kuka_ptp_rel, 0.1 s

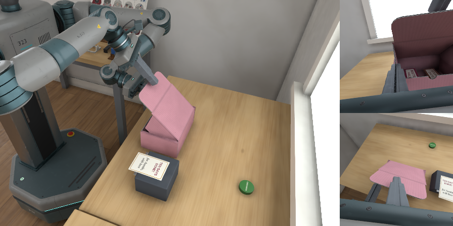R joints 106 22 -85 110 76 -78 76, 637 34 1040, 52 27 -81, 29 -95 -13, 0. L joints 93 25 -122 133 1 -111 122, 643 129 907, 98 10 -16, 11 -99 3, 2. Torso joints 579. Base. Camera 989 -640 1564, -29 69 -66, 90 42 5

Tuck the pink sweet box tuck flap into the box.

R: PTP_REL {A1 -0.48, A2 0.15, A3 -0.27, A4 1.21, A5 -0.78, A6 -0.05, A7 1.07}
L: GRIP(0.0)
